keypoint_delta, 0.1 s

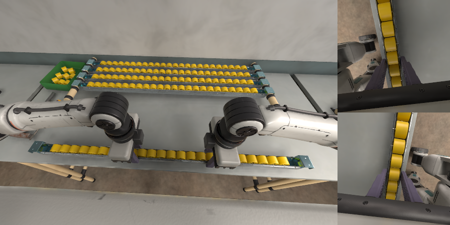R 143 472 143, 0 100 0, -6 0 -100, 40. L -116 473 157, 0 100 0, 6 0 100, 40. Base. Head 3 54. Camera 523, 0 81 58, 100 0 0

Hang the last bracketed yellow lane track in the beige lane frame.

R500473499500499491501499512 L500471500498501461502501539 B500500500 E501500
